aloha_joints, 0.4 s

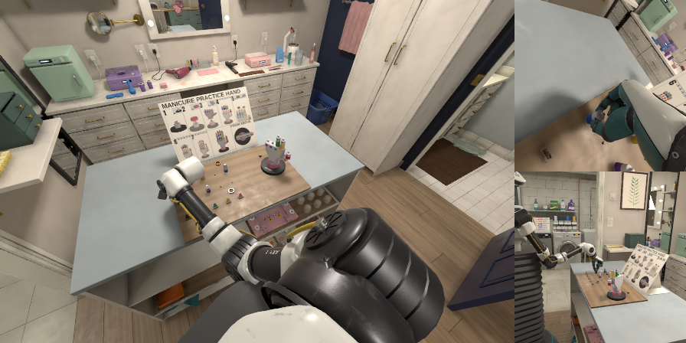R joints 26 -2 84 4 -72 -10, 582 -202 46, 0 0 -100, 99 17 0, 4, tips 15 32 124, 16 60 125, 7 43 73, -10 40 64, -21 39 58. Torso joints 375. Base. Head -48 46. Camera 56 -63 677, 45 -52 -73, -74 -67 2
[0.454, -0.028, 1.466, 0.075, -1.259, -0.169, 0.04, 0.015, 0.032, 0.124, 0.016, 0.060, 0.125, 0.007, 0.043, 0.073, -0.010, 0.040, 0.064, -0.021, 0.039, 0.058, 0.375, 0.000, 0.000, 0.000, -0.836, 0.799]

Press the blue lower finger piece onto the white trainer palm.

[0.457, -0.030, 1.482, 0.072, -1.278, -0.167, 0.00, 0.018, 0.060, 0.112, 0.020, 0.035, 0.113, 0.007, 0.043, 0.069, -0.010, 0.040, 0.060, -0.020, 0.039, 0.054, 0.375, 0.000, 0.000, 0.000, -0.833, 0.799]
